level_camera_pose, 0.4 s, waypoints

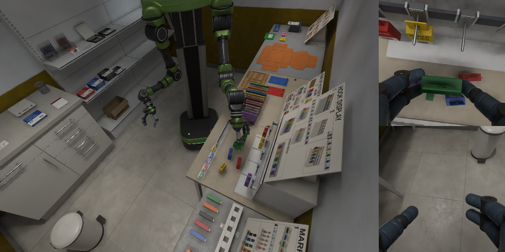R -437 1005 872, -18 77 -61, -96 0 28, 64, tips 0 -41 145, 12 40 146, -12 40 146. L 213 808 558, 36 92 -17, -46 1 -89, 44, tips 0 30 145, 12 -31 146, -12 -31 146. Base. Camera 996, -9 77 63, 99 12 0
R391751468482577439404500528064t500500500i500500500m500500500 L553702389536592483454501411044t500500500i500500500m500500500 B500500500

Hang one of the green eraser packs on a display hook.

L559715378535591480450500413030t500485497i500512497m500514497
